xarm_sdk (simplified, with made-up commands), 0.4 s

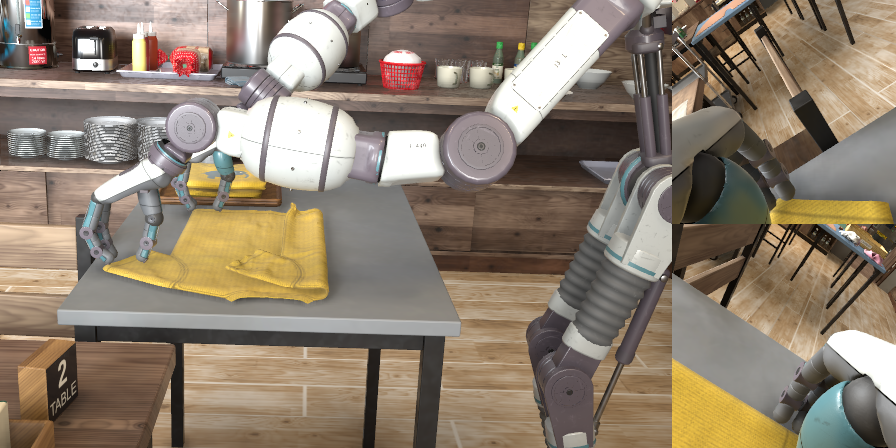R 820 55 30, 1 0 -100, 99 12 1, 33, tips 22 31 153, 30 85 154, 6 85 154. L 869 404 33, 1 0 -100, -99 -12 -1, 32, tips 21 -32 153, 30 -84 155, 6 -85 154. Base. Camera 424 1709 487, 7 -96 -28, -100 -9 5
right.set_servo_cartesian([819.9, 55.0, 30.5, 179.4, 0.2, 96.6])
right.set_gripper_position(239)
right.move_thumb(21.5, 31.3, 153.0)
right.move_index(29.8, 85.0, 154.3)
right.move_middle(5.8, 85.4, 154.2)
left.set_servo_cartesian([869.4, 403.7, 33.1, -179.4, -0.2, -83.4])
left.set_gripper_position(228)
left.move_thumb(21.5, -31.9, 153.1)
left.move_index(29.9, -83.9, 154.9)
left.move_middle(6.0, -84.6, 154.1)
base.move(0.0, 0.0, 0.0)

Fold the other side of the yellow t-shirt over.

right.set_servo_cartesian([817.6, 55.9, 21.3, 178.5, 0.2, 96.6])
right.set_gripper_position(236)
right.move_thumb(21.8, 31.8, 153.2)
right.move_index(29.9, 84.6, 154.3)
right.move_middle(5.8, 85.7, 154.2)
left.set_servo_cartesian([867.4, 407.0, 23.7, -179.3, -0.2, -83.4])
left.set_gripper_position(229)
left.move_thumb(21.0, -32.2, 153.6)
left.move_index(29.9, -84.1, 155.0)
left.move_middle(6.0, -84.5, 154.2)
